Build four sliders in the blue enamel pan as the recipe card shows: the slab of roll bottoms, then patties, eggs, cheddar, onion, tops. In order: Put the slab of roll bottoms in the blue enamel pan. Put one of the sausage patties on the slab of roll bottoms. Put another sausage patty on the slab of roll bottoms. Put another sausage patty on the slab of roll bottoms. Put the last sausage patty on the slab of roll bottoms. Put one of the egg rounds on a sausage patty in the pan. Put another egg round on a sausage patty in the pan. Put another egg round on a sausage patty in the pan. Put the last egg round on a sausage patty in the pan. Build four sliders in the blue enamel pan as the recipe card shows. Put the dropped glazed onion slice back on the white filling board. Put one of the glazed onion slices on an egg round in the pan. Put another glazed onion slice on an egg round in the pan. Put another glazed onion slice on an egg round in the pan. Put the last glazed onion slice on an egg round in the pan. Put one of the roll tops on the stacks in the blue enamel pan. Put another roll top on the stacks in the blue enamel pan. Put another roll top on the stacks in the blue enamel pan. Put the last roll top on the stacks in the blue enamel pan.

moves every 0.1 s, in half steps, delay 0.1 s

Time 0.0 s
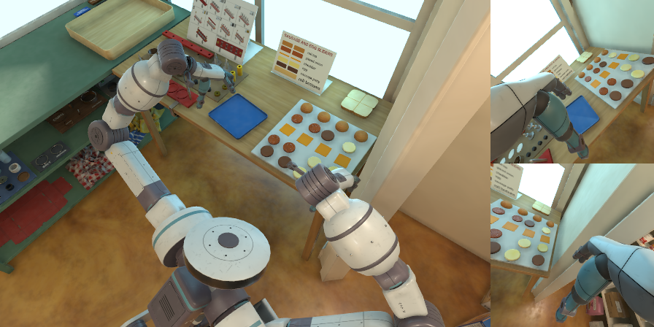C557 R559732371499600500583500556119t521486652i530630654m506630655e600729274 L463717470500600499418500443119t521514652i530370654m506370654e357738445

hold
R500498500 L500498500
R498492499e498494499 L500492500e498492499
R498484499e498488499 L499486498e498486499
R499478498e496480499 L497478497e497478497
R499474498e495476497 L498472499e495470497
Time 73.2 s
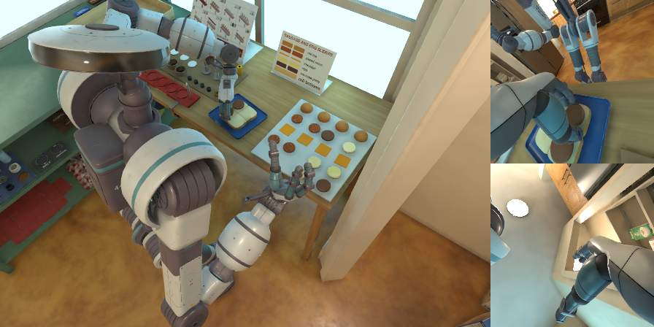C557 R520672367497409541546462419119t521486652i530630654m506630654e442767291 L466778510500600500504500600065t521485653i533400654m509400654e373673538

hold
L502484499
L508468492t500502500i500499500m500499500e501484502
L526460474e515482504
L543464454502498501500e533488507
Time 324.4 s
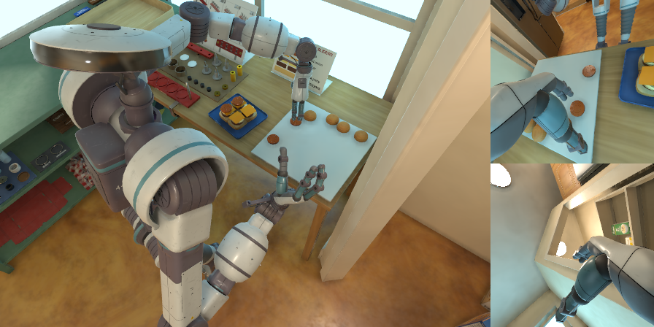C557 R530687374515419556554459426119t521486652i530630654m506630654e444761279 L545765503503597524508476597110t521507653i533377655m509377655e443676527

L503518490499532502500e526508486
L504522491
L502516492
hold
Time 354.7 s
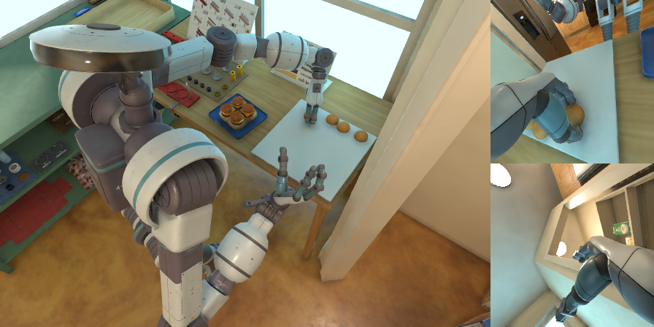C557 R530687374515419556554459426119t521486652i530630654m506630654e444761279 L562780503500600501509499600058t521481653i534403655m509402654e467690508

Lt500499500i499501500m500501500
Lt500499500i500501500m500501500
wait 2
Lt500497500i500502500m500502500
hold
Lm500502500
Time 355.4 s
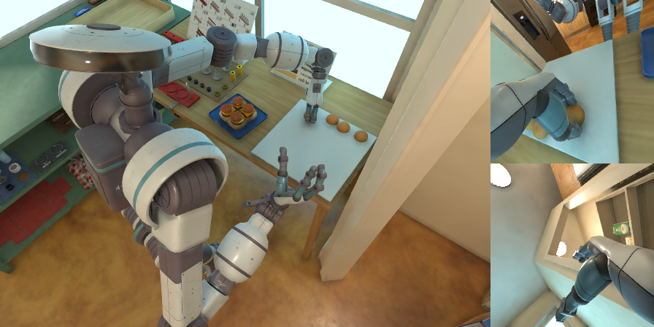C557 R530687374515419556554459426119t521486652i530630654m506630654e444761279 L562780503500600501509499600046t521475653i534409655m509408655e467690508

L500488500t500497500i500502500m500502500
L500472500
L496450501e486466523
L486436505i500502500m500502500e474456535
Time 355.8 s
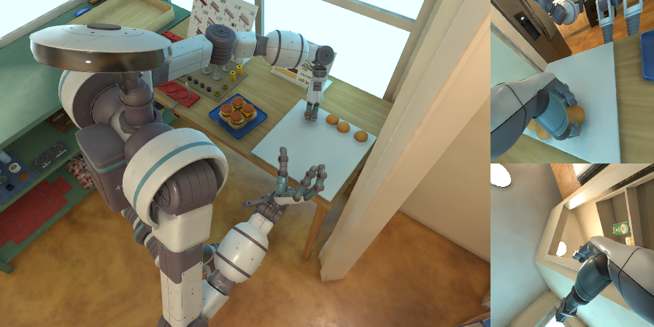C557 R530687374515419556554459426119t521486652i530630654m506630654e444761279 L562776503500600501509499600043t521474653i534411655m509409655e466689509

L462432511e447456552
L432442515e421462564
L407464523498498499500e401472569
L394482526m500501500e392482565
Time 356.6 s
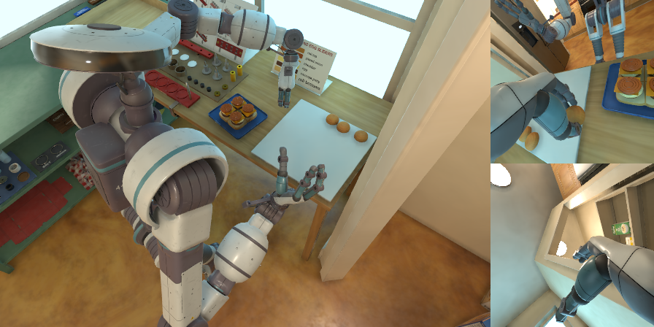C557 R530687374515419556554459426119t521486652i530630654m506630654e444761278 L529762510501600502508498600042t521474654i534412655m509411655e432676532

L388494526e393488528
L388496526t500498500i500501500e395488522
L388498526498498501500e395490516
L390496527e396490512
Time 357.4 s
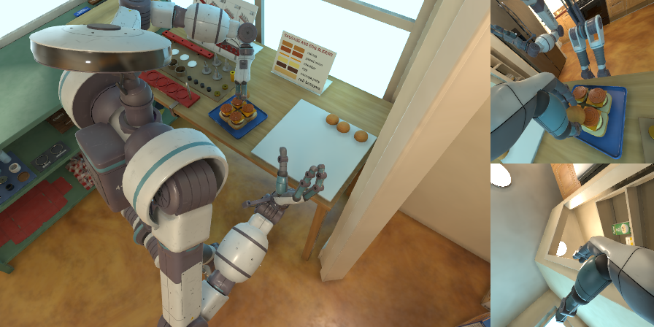C557 R529687374515419556554459426119t521486652i530630654m506630654e444761278 L482760521501600500506500600039t521473654i534414654m509412654e383670540

L476504506
hold
hold
hold
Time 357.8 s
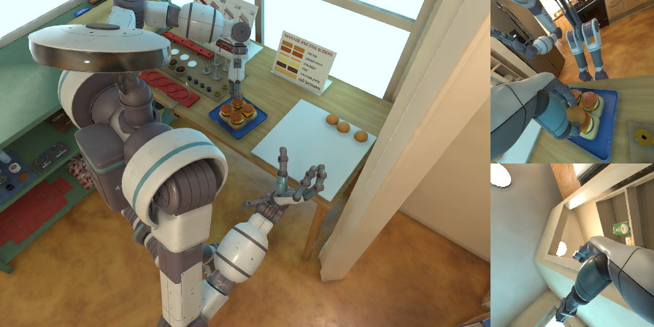C557 R530687374515419556554459426119t521486652i530630654m506630654e444761279 L479760521500600499506501600039t521473654i534414654m509413654e380670539

hold
L500498500
hold
L500498500
hold
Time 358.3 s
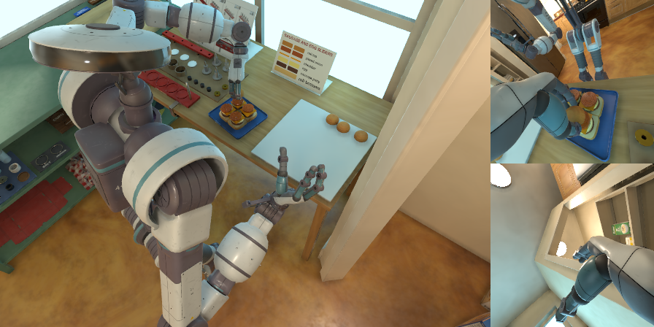C557 R530687374515419556554459426119t521486652i530630654m506630654e444761279 L479760521500600499506501600039t521473654i534414654m509413654e381670539

hold
L500516500
L500532500
L500540500500498500500
L502534501
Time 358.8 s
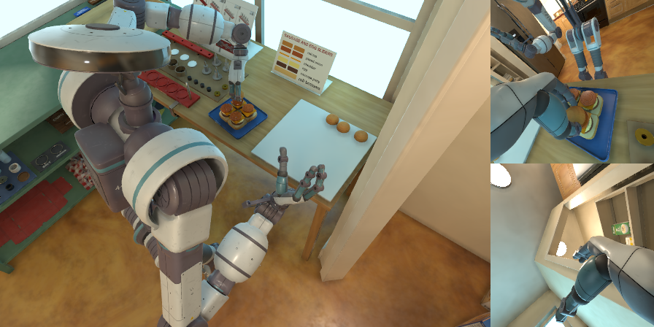C557 R530687374515419556554459426119t521486652i530630654m506630654e444761279 L479763521499600499506501600039t521473654i534414654m509413654e381671539

L500520500
L500506500
hold
hold
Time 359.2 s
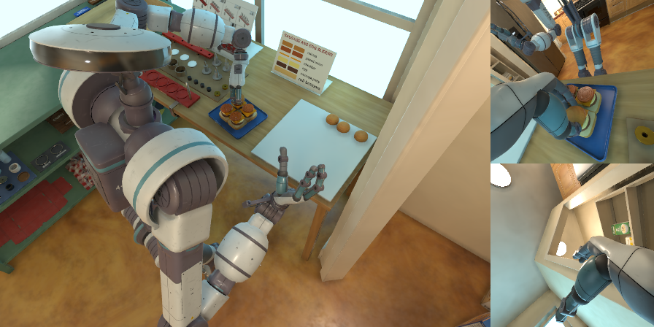C557 R530687374515419556554459426119t521486652i530630654m506630654e444761279 L479768521500600499505501600039t521473654i534414654m509413654e382674539

hold
hold
L500502500
hold
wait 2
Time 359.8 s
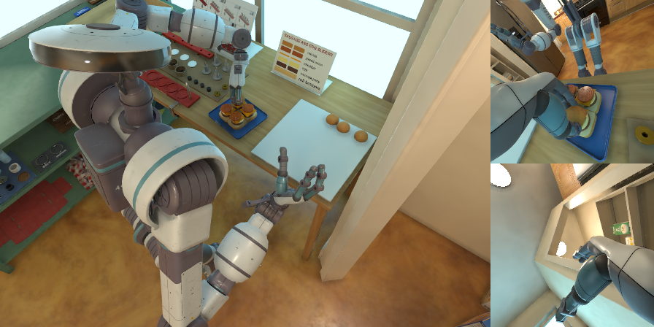C557 R530687374515419556554459426119t521486652i530630654m506630654e444761279 L479768521500600500505500600039t521473654i534414654m509413654e382674539

Li500499500m500499500
Lt500505500i500493501m500494500
Lt500510500i500487501m500488500
Lt500512500i500487500m500488500
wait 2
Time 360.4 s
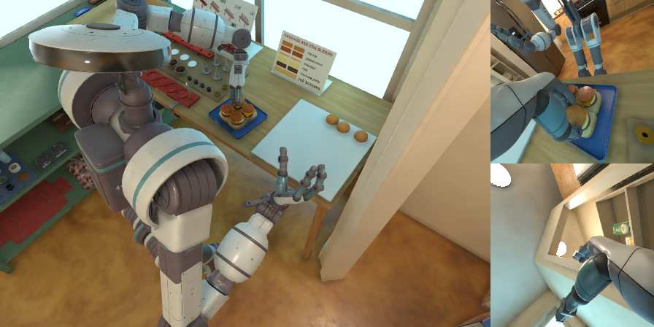C557 R530687374515419556554459426119t521486652i530630654m506630654e444761279 L479768521500600500505500600062t521483654i534401655m509401655e382674539

hold
hold
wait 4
L502484499
L509468498e501482502
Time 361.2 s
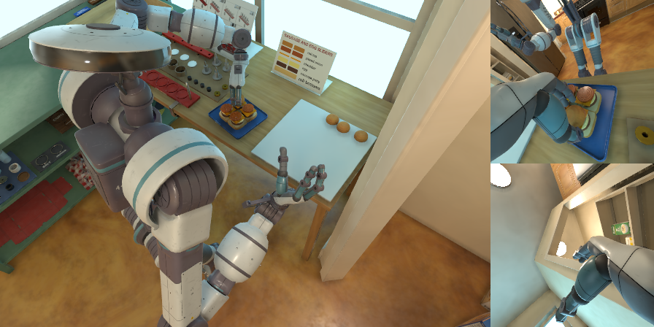C557 R530687374515419556554459426119t521486652i530630654m506630654e444761279 L479768521500600499505501600066t521485654i534399655m509399655e382674539

L529452493500492500500e509478504
L551448489500480500500e517482505
L577464483500466500500e531492502
L597486478500454500500e541500501
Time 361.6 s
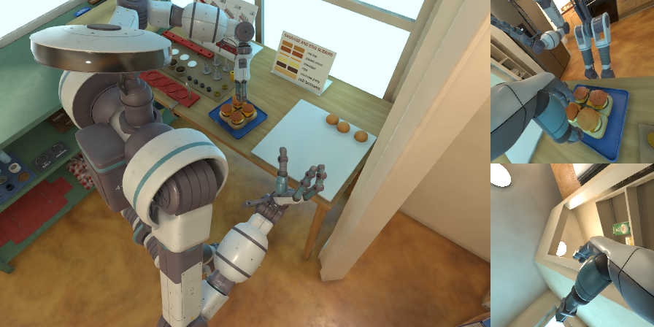C557 R530687374515419556554459426119t521486652i530630654m506630654e444761279 L487758520500600500495500600066t521485654i534399655m509399655e384670540

L602502475498450499500e546506500
L604504476499448498500e544506499
L604498476501448498500e544502499
L602500475501448498500e548498498
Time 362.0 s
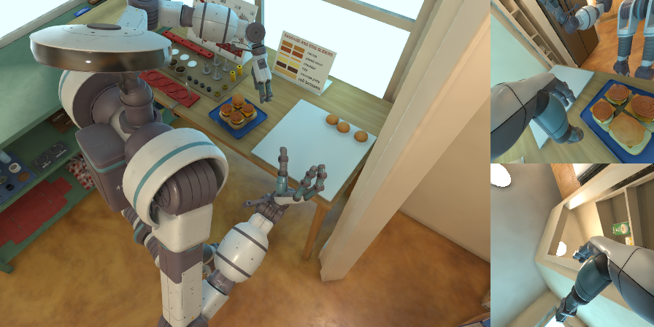C557 R530687374515419556554459426119t521486652i530630654m506630654e444761279 L509757515499600499459500591066t521485654i534399655m509399655e394670540

L602504475501448498500i500499500m500499500e550496497
L605498478501448496500e555488494
L606500476501450496500e562482492
L604502474501450496500e569474489
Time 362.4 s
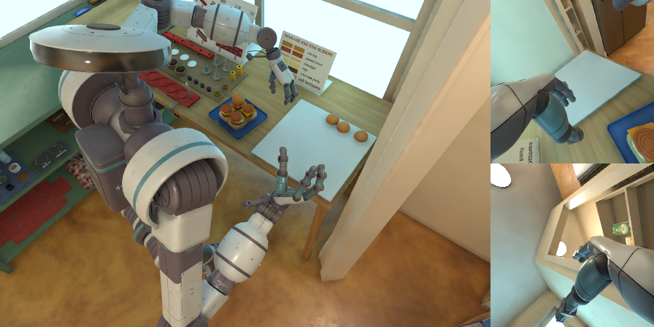C557 R530687374515419556554459426119t521486652i530630654m506630654e444761279 L531757509499600499428500569067t521486654i534398655m509398655e406669539

L604502474501448496500e578466487
L604502476501448496500e586456481
L599500477501450498500
L597498476502452499500
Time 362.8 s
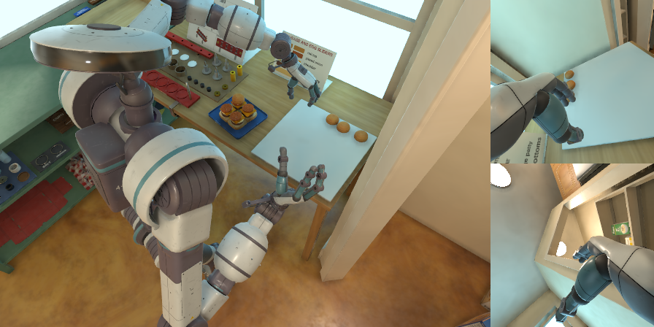C557 R530687374515419556554459426119t521486652i530630654m506630654e444761279 L553758504499600499407500538067t521486654i534398655m509398655e424662536

L595502477502454499500e590474466
L595502477503454497500e582500464
L594506479502452499500
L596508480502450499500
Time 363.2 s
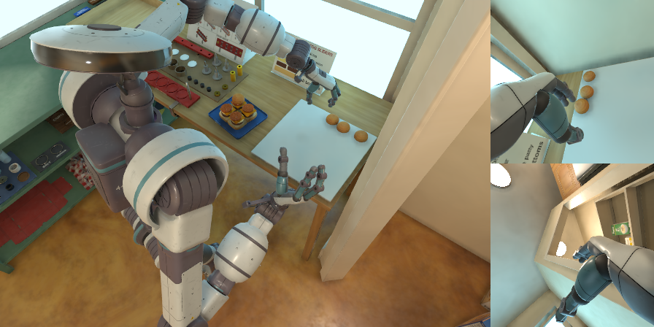C557 R530687374515419556554459426119t521486652i530630654m506630654e444761279 L576757499500600499400500500067t521486654i534398655m509398655e448657526

L572534484502462499500
L540562490503482497500
L513568499e523542483
L501554502502498499500
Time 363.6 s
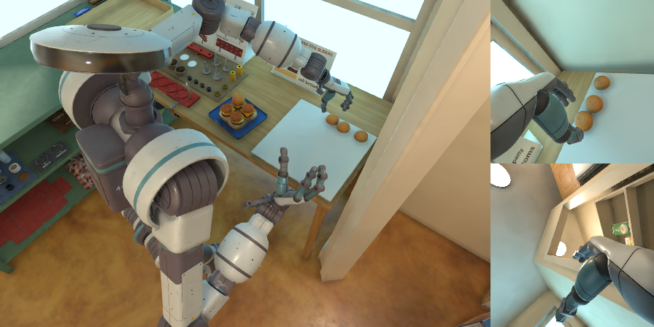C557 R530687374515419556554459426119t521486652i530630654m506630654e444761279 L586768496500600499402500483067t521486654i534398655m509398655e458665520

L499528504
L498516499
hold
hold
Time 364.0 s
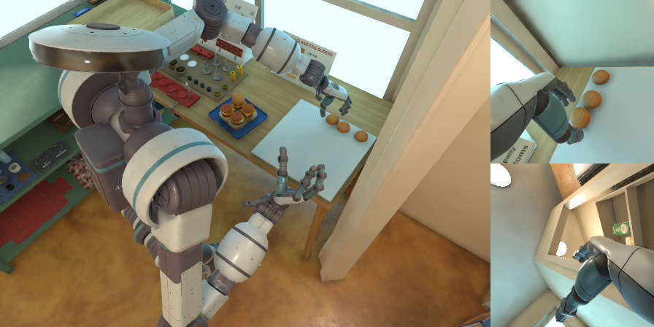C557 R530687374515419556554459426119t521486652i530630654m506630654e444761279 L586772496500600500402500482067t521486654i534398655m509398655e459667519

L499502502
L500510500
L502520499
L502530499500502500500
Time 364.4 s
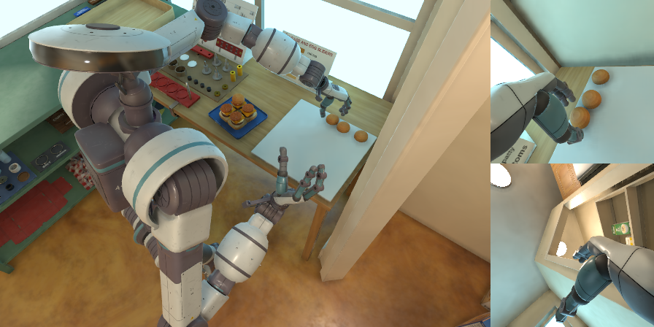C557 R530687374515419556554459426119t521486652i530630654m506630654e444761279 L586773496500600500402500482067t521486654i534398655m509398655e459668519

L502532501
L502530501499500502500
L502522501
L500510500
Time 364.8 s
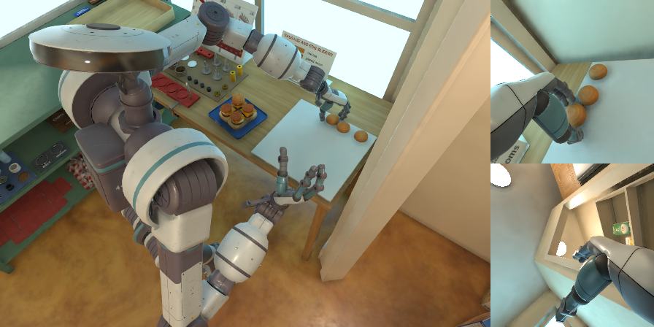C557 R530687374515419556554459426119t521486652i530630654m506630654e444761279 L587779496499600500402499483067t521486654i534398655m509398655e461672517

L499504498
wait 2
Lt500498500i500502500m500502500
Lt500495500i500505500m500505500
Lt500492500i500509500m500509500
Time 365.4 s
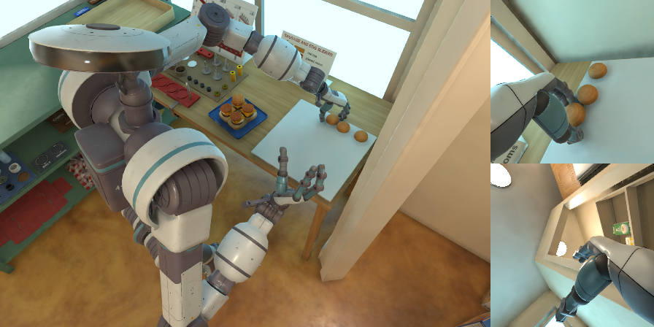C557 R530687374515419556554459426119t521486652i530630654m506630654e444761279 L586780496499600500402499482067t521485654i534398655m509398655e461673517

Lt500490500i500510500m500511500
Lt500499500i500501500m500501500
Lt500498500i500501500m500501500
Lt500498500i500501500m500501500
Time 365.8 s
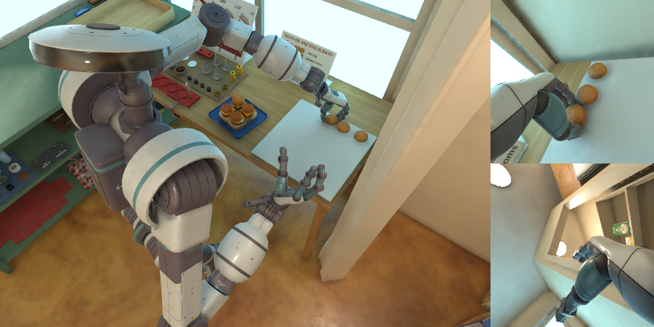C557 R530687374515419556554459426119t521486652i530630654m506630654e444761279 L586780496499600500402499482051t521478654i534406655m509407655e461673517

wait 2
Lt500497499i500502500m500502500
Lt500497499i500502500
L500498500
L500488500t500498500i500502500
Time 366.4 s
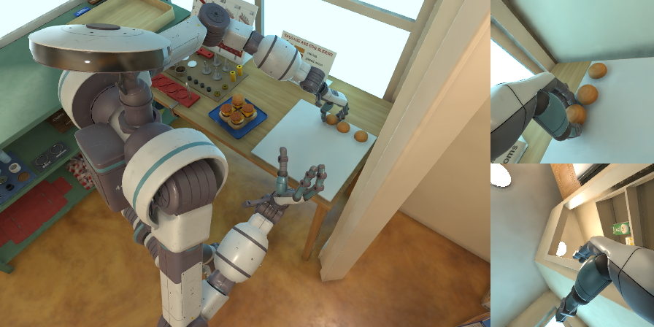C557 R530687374515419556554459426119t521486652i530630654m506630654e444761279 L586780496499600500402499482045t521475653i534409655m509409655e461673517

L500474500m500502500e501476504
L498454501
L494434500
L487414501i500501500e478444519
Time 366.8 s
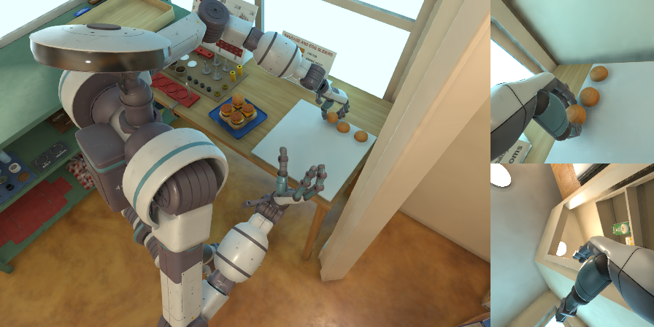C557 R530687374515419556554459426119t521486652i530630654m506630654e444761279 L586775496500600500402500482043t521474653i534410655m509410655e460669518

L476406504500504500500e469434523
L445432506500522500500
L411466510499540502500
L393492515499548502500
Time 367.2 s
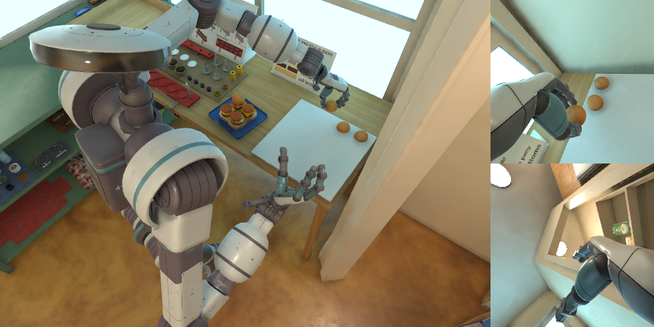C557 R530687373515419556554459426119t521486652i530630654m506630654e444761279 L580757497500600501401500489043t521474653i534411655m509411655e452657524

L390496517498548499500e403490545
L389502514498548501500
L389500512498548501500
L389502512498548501500
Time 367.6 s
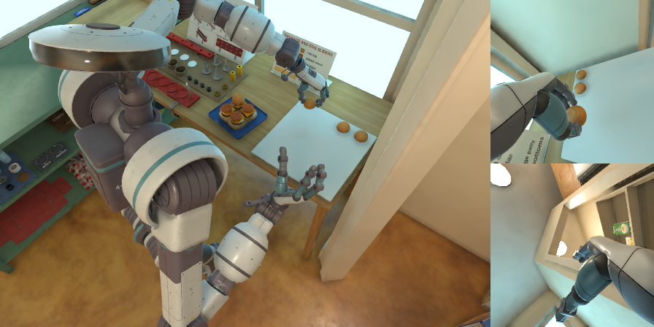C557 R530687374515419556554459426119t521486652i530630654m506630654e444761278 L557756500500600501403500524043t521474653i534411655m509411655e431655533

L389502514498548501500
L388502516498550501500e404538520
L389502514498550501500e412530514
L389504514498548501500e417528509
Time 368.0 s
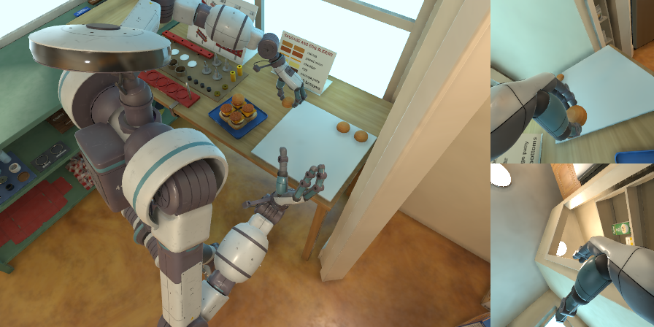C557 R530687374515419556554459426119t521486652i530630654m506630654e444761278 L534756502501600501417500556043t521474653i534411655m509411655e409662539

L391502513499548502500e422522504
L389502514499548504500e430516500
L389502514499548504500e436510500
L389504514499548504500e438506498
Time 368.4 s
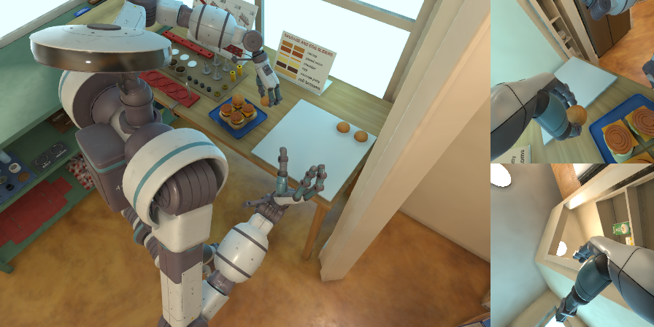C557 R530687374515419556554459426119t521486652i530630654m506630654e444761278 L510756505502600501442500581043t521474653i534411655m509411655e391667540

L389506512499550504500e443504497
L391498515499550502500e445496496
L391502515499548504500e448496494
L396506512499546504500e454498494
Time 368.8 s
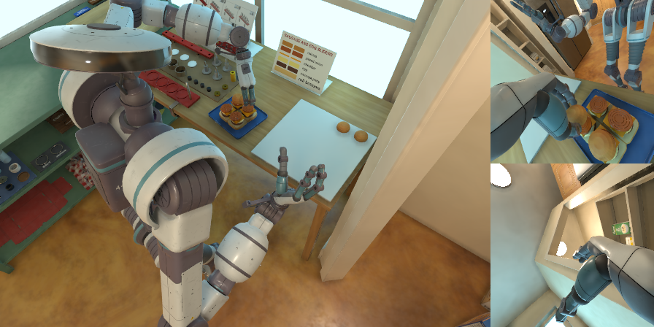C557 R530687374515419556554459426119t521486652i530630654m506630654e444761278 L487756508502600501474500597043t521474653i534411655m509411655e377667539

L406508512499544504500e460498494
L434518507499530504500e476502496
L465524505499514504500
L487520503
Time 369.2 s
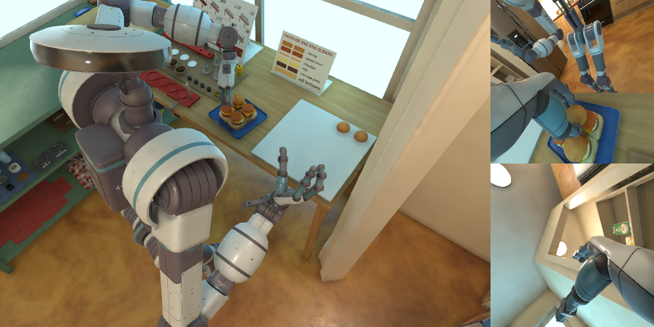C557 R530687374515419556554459426119t521486652i530630654m506630654e444761278 L468758510502600500503500600043t521474653i534411655m509411655e368666538

L496508501
L500500500
hold
L500502500
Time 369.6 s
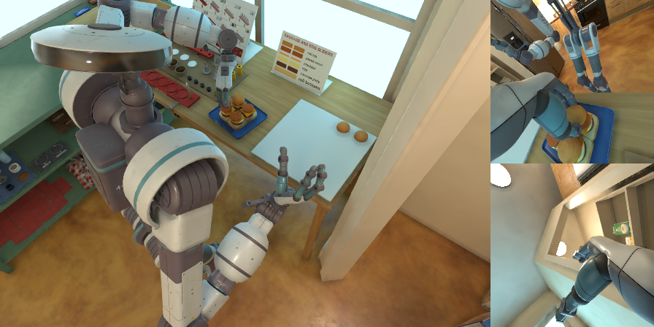C557 R530687374515419556554459426119t521486652i530630654m506630654e444761279 L466760510500600499505501600043t521474653i534411655m509411655e368667538

L500516500
L502530501
L504538499
L504534499
